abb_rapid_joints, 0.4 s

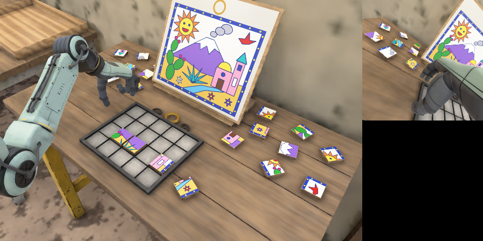R joints -25 11 103 -20 -82 31, 602 188 61, -1 0 -100, 99 -15 -1, 76, tips 19 9 148, 31 103 150, 8 104 150, -13 48 80. Torso joints 708. Base. Camera 118 -471 674, 57 46 -68, 62 -78 0
MoveAbsJ [-25.2,10.7,102.8,-19.7,-82.2,31.0], vmax, fine, tool0;
g_MoveTo 75.8;
Set_thumb [19.2,8.5,148.3];
Set_index [31.1,103.1,149.8];
Set_middle [7.8,103.7,149.7];
Set_ring [-13.3,48.5,79.7];
Set_torso [708.1];
Set_base [0.0,0.0,0.0];

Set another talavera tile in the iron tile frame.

MoveAbsJ [-32.1,22.4,85.6,-25.2,-80.3,42.4], vmax, fine, tool0;
g_MoveTo 75.9;
Set_thumb [19.2,8.6,148.3];
Set_index [31.1,102.6,149.8];
Set_middle [7.7,103.9,149.7];
Set_ring [-13.3,48.5,79.8];
